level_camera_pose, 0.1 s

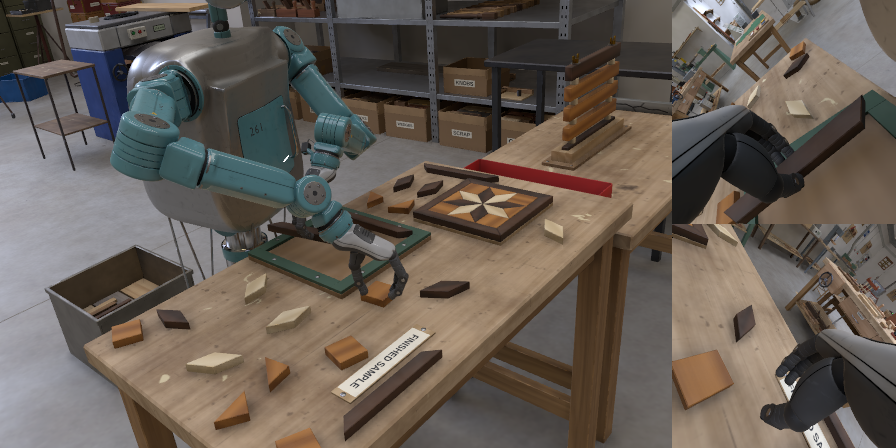R 7 616 984, 0 100 0, 97 0 -23, 38, tips 15 20 124, 21 73 125, 4 74 125. L -125 602 1233, 0 100 1, 57 -1 82, 21, tips 15 -29 124, 21 -65 125, 4 -65 125. Base. Camera 687, -5 43 90, 99 12 0
R502654496500600500597500477038t500500500i500500500m500500500 L469650558500600501557499582021t500500500i500500500m500500500 B500500500

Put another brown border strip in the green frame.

R502654480500600500592500461038 L466656556501600500558500582006t501490497i500506498m500503499
